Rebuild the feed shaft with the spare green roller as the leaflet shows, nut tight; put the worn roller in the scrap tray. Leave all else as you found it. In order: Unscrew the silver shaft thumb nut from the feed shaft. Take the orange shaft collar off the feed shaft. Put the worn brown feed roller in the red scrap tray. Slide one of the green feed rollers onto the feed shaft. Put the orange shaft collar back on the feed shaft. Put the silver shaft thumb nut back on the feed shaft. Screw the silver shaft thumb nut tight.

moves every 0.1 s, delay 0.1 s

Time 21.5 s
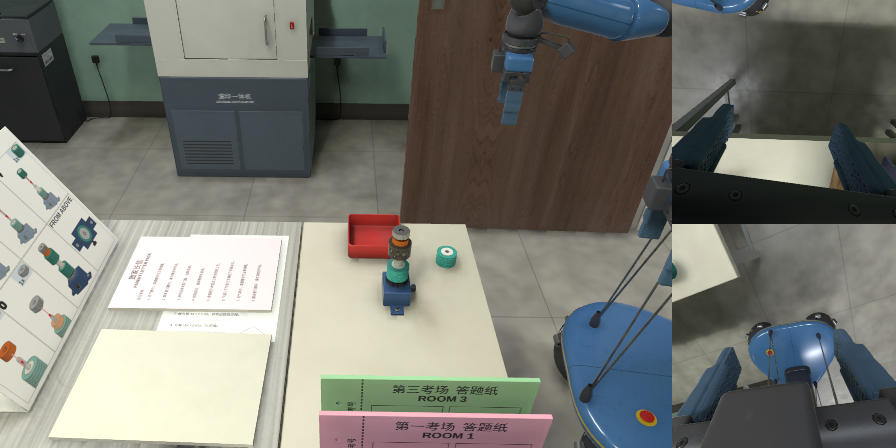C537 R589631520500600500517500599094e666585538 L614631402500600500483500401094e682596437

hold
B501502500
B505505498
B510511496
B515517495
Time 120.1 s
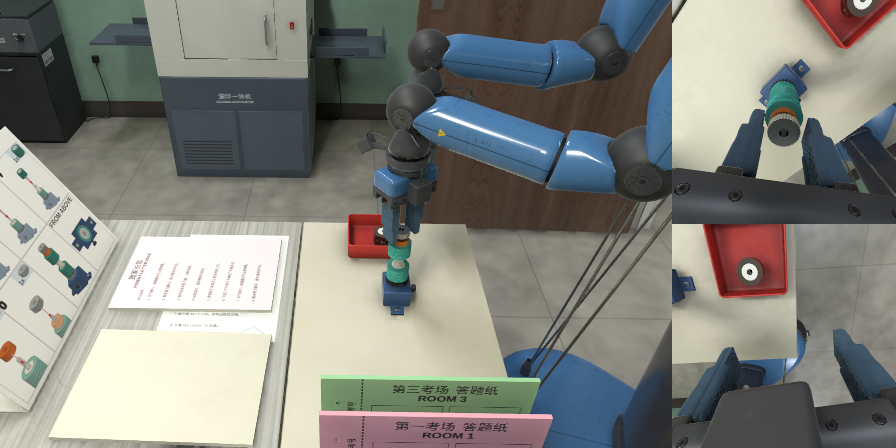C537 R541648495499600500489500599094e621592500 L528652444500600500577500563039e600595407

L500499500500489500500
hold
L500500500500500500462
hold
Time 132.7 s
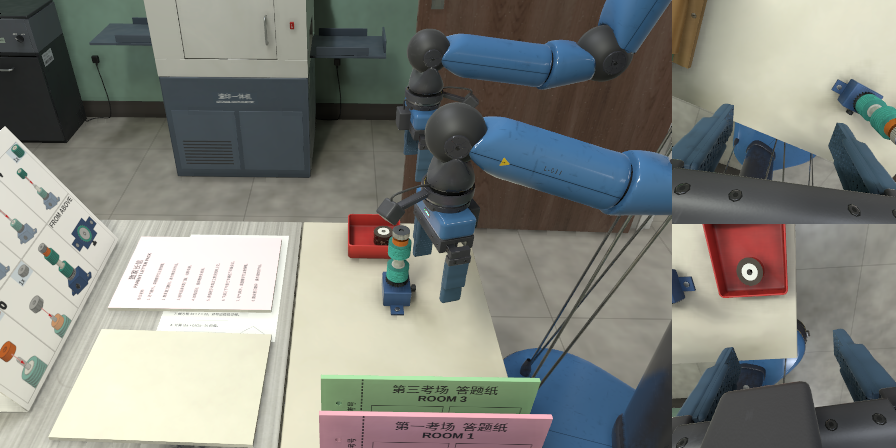C537 R541648495499600500489500599094e621592500 L537643407500600500475500597094e616597399

done
